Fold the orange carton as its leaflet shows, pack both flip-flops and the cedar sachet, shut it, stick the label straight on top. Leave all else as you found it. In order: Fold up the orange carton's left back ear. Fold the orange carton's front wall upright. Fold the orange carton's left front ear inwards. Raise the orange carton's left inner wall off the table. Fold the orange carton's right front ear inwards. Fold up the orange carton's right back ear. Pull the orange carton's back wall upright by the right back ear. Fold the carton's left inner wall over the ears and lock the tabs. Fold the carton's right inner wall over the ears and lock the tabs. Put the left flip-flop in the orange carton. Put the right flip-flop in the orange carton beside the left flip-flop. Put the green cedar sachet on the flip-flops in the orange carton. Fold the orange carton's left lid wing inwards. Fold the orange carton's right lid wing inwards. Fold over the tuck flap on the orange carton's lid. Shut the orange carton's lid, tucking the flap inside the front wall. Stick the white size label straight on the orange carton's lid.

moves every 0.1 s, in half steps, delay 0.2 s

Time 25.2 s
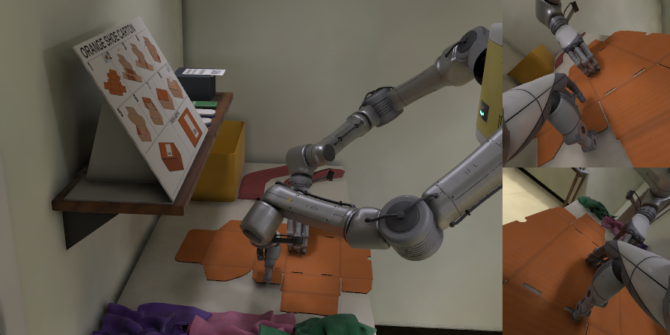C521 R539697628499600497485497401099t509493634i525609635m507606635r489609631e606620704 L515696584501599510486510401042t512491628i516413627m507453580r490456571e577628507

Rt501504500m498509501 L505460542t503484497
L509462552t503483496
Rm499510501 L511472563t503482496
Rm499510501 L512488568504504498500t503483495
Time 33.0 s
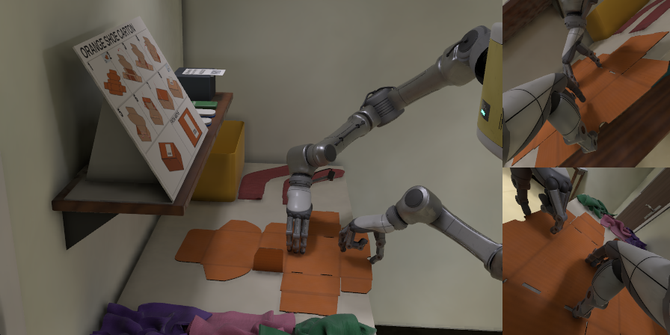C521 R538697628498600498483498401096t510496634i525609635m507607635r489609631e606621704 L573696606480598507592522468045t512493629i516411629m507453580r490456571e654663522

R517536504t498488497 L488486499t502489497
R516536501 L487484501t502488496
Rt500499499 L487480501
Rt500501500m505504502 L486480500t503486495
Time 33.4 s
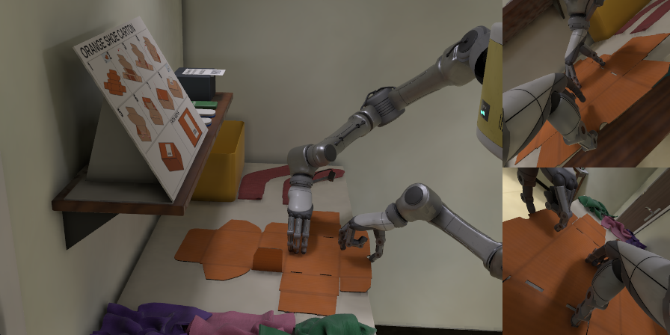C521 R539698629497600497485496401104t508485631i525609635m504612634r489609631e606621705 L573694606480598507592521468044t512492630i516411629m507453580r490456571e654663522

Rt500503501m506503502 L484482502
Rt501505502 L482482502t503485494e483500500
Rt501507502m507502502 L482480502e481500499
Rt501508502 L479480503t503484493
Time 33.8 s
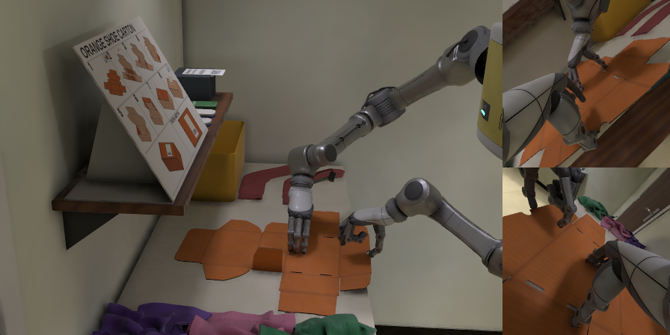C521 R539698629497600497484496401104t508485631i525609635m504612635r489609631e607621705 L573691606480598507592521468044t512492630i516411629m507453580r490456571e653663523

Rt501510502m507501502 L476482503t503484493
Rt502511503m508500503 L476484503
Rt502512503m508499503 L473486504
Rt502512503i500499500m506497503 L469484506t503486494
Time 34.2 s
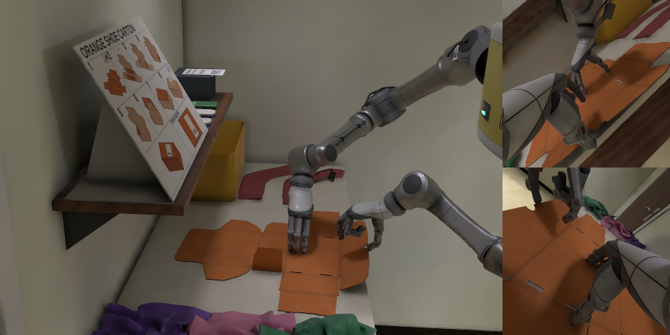C521 R539698629497600497484497401104t508487632i525609635m505613634r489609631e607621705 L571686606480598506593521468041t513489628i516411629m507453580r490456571e651663524

Rt502513503m505496503 L467484506
Rt502514503m505495503 L465486505
Rt502515503m504494503 L464486500t500501501
Rt502515503m503493503 L466478494t498509505e469498499
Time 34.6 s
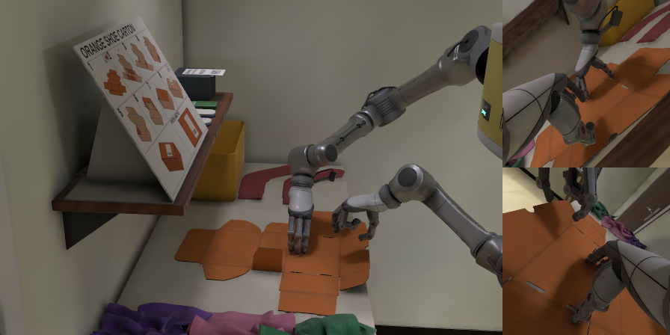C521 R539698628497600497484497401104t509488632i525608635m508614635r489609631e607621705 L567682607480598506592521468029t515477623i516411629m507453580r490456571e648662526

Rt502516504m502491503 L459478489t498510505e448496487
Rm502490503 L451482486e429492473
Rt502517504m502489503 L444492486t499503501e415486462
R510534500t503518503m502489503 L440500486e423484467
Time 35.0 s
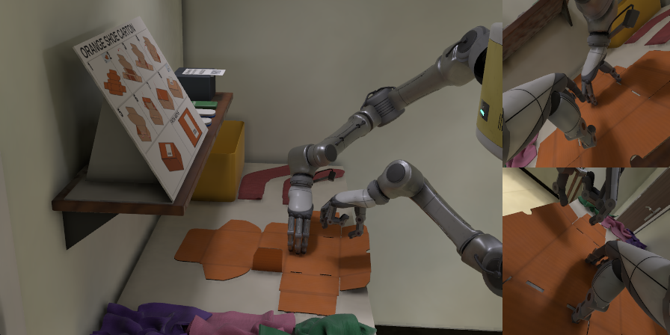C521 R539698629497600498484497401104t509490633i525608635m508614635r489609631e606621705 L559678606479597507592522468037t513485627i516411629m507453580r490456571e640662525

R507532500i500501500m501488503 L441510487e446486480
R507532500509498494500t503519503m501487503 L445518489e464490493
R507532500507500493500t503519503 L451528494e475494498
R506532502m500486503 L461532498e483496500
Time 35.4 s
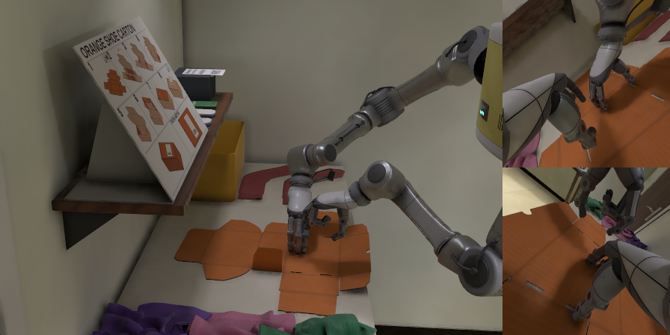C521 R539698628498600498485498401103t509491633i525609635m509613635r489609631e606620705 L547679604479598507592522468039t513487628i516411629m507453580r490456571e625659519

R506532502506500494500m499485503 L477522499e490496500
Rm498484503
Rt503518503
Rm497483503
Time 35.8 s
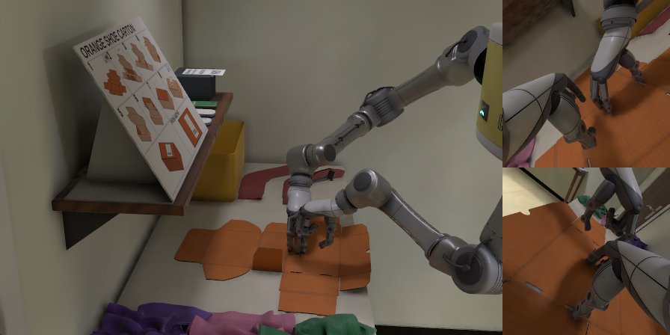C521 R539698628498600498484498401102t509493633i525609635m510613635r489609631e606620704 L540684603479598507592522468039t513487628i516411629m507453580r490456571e621658519

Rm497482503
hold
Rt503517503m497481503
Rm496481503
Rm496480502
R507532504m496480502
Rm496479502 L503496499
L516466494e480492477
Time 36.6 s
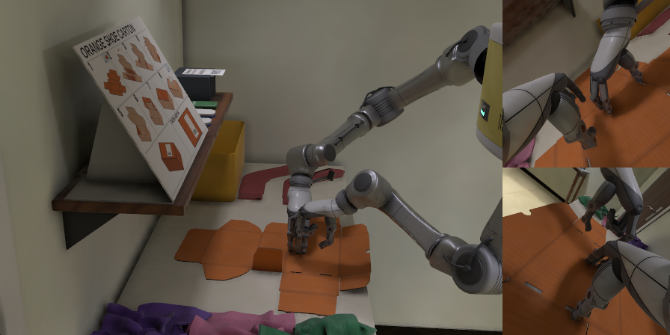C521 R539698628498600498485498401101t509493634i525609635m508611635r489609631e606620704 L540684603479597507592522468039t513487628i516411629m507453580r490456571e621658519

R504532508m496479502 L537438489e479492467
R503532507506504494500m496478502 L564444488e510502475
L589468493
Rt502517503m496478502 L601494501
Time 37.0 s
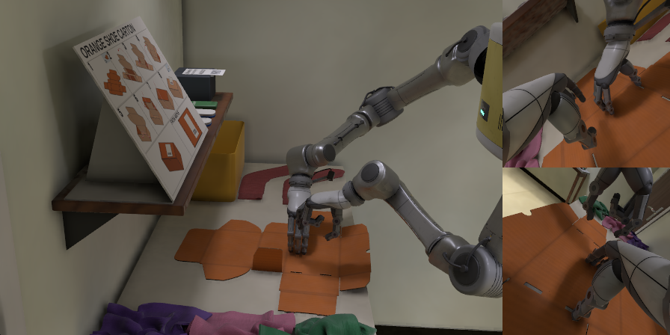C521 R539698628499600498485498401101t509493634i525609635m508611635r489609631e605620704 L547675601478597508592523468039t513487628i516411629m507453580r490456571e620657515

L600516505
Rm496477502 L595544509e571514488
L586566512e566512484
L565582515e554508488
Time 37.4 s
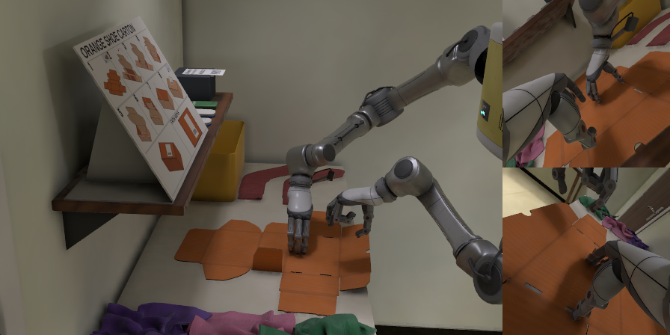C521 R539697628499600498486498401100t509493634i525609635m507610635r489609631e605620704 L568678602478597507592523468039t513487628i516411629m507453580r490456571e635661513

R504532508t502515502 L540586515
Rm498482503 L517572511
Rt502514502 L500550507
Rm499484503 L491524503
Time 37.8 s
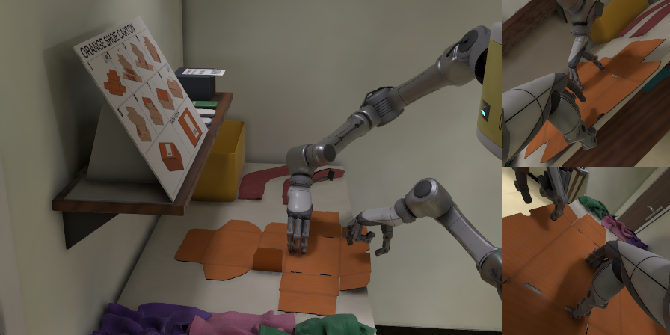C521 R539697628499600498485498401097t509494634i525609635m505605635r489609631e605620704 L578692604478597507592523468039t513487628i516411629m507453580r490456571e642662512

Rt502512502m499485503 L487508501
R506534506508502496500m499486503 L484502502
Rt502511502m499487502 L483500503
R510536507508500496500m499488502 L482500502
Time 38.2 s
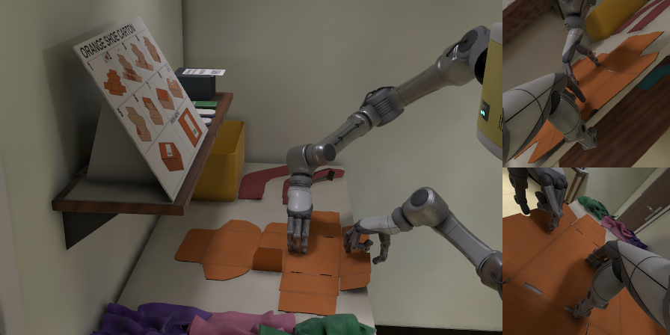C521 R539697628498600498485497401095t510496634i525609635m505605636r489609631e606620704 L576697605479597507592523468039t513487628i516411629m507453580r490456571e643662512

R513536506508498496500t502510502m499489502 L482500502
R513538506m500490502 L483500503
R513538506507500493500 L486498503
R513538506507500493500t501509502m501492503 L492498502
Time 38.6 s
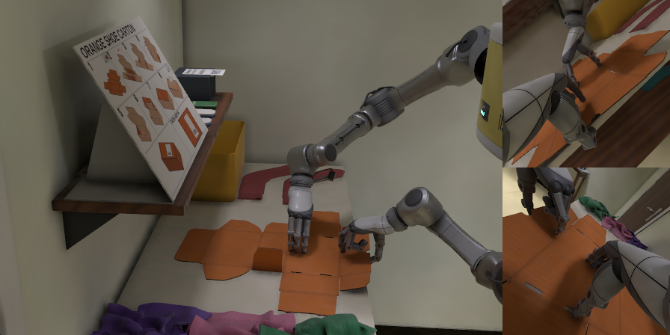C521 R539697628497600498486498401095t510495634i525609635m504604636r489609631e606620704 L573697606479597507592522468039t513487628i516411629m507453580r490456571e641662513

Rt501509501m501492503 L496496499
Rt501508501m502493503 L498494499
Rm502494503 L498492499
Rt501507501m503495503 L498492499e491498496
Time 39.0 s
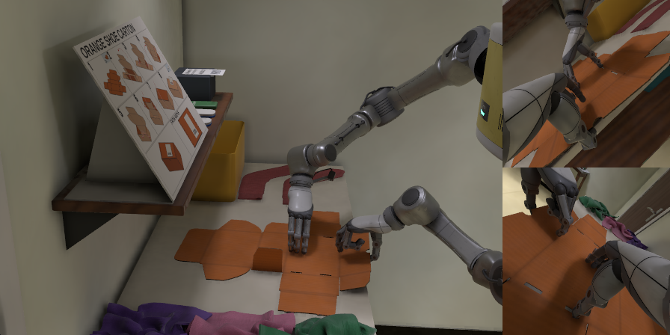C521 R539697628497600498486498401095t510496634i525609635m504605635r489609631e606620704 L571696606479597507592522468039t513487628i516411629m507453580r490456571e640662514

Rm503496503 L497490501e491498496
Rt501506501m504496503 L497490501
Rm504497503 L497488501t500499500
Rt501505501 L497488501
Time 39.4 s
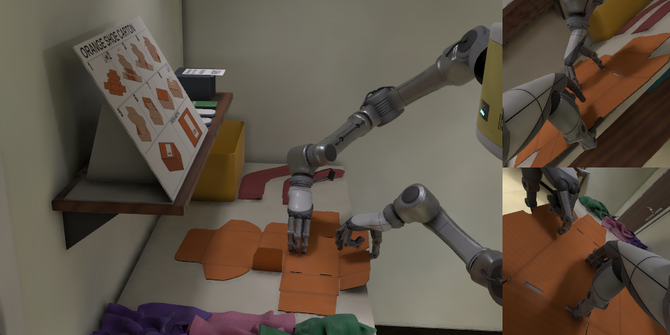C521 R539697628497600498485498401095t510496634i525609635m505605636r489609631e606620705 L571695606479597507592523468039t513487628i516411629m507453580r490456571e638661513

Rm504498502 L497488501
Rt501504501m504499502 L497488501
Rm504500502 L497488501
Rt500503501 L497488501
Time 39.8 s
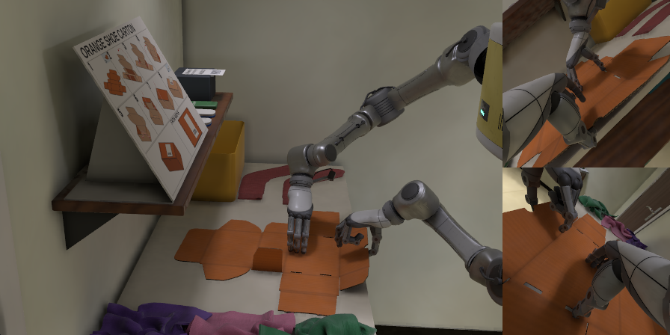C521 R539697628497600498485498401095t510496634i525609635m506605635r489609631e606620705 L571692606479597507592523468039t513487628i516411629m507453580r490456571e638661514

Rm504501503 L496488499
Rt500502500 L496488499
Rt500501500m505502502 L494486501
L494486501
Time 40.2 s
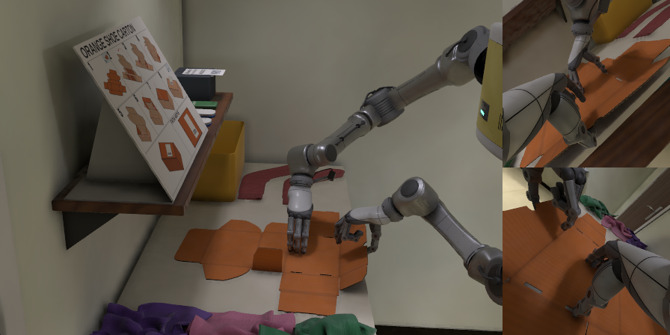C521 R539697628498600499484498401095t510496634i525609635m506606635r489609631e606620705 L570690606479597507592523468039t513487628i516411629m507453580r490456571e637661514

Rt500500501m505503502 L493486500t500499499
Rt500499500m505503502 L494486498
Rm505504502 L494486501
Rt500498499 L493486500
